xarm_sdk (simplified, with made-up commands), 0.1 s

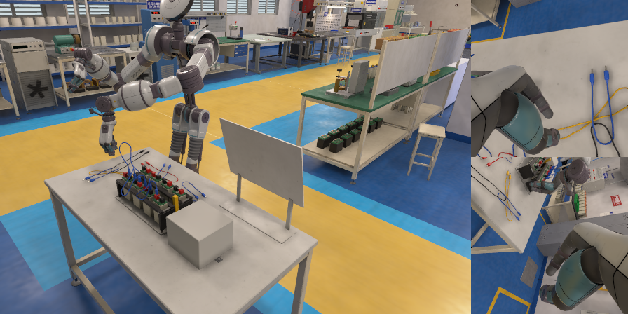R 616 -331 384, 62 -19 -76, 29 96 0, 8, tips 21 38 153, 23 79 155, 9 54 93. L 687 181 164, -41 -13 -90, -73 -55 41, 9, tips 21 -37 153, 23 -79 155, 8 -54 93. Base. Camera 1539 1654 920, -71 -55 -44, -62 78 3
right.set_servo_cartesian([616.5, -330.7, 384.3, -179.9, 40.2, 163.2])
right.set_gripper_position(58)
right.move_thumb(21.1, 38.0, 152.9)
right.move_index(23.3, 78.6, 154.5)
right.move_middle(8.8, 54.4, 93.1)
left.set_servo_cartesian([687.2, 181.4, 164.3, 155.6, 7.2, -56.4])
left.set_gripper_position(67)
left.move_thumb(21.1, -37.0, 152.9)
left.move_index(23.4, -79.3, 155.1)
left.move_middle(8.1, -54.3, 92.7)
base.move(0.0, 0.0, 0.0)

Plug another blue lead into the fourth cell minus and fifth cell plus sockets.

right.set_servo_cartesian([616.1, -330.6, 384.4, -180.0, 40.2, 163.2])
right.set_gripper_position(55)
right.move_thumb(21.2, 38.1, 152.9)
right.move_index(23.1, 79.2, 154.4)
right.move_middle(8.6, 54.5, 92.8)
left.set_servo_cartesian([696.1, 170.9, 156.0, 158.4, 9.1, -47.0])
left.set_gripper_position(65)
left.move_thumb(21.4, -37.7, 152.9)
left.move_index(22.8, -79.2, 154.9)
left.move_middle(8.0, -54.2, 92.8)
base.move(-0.1, 0.0, 0.0)
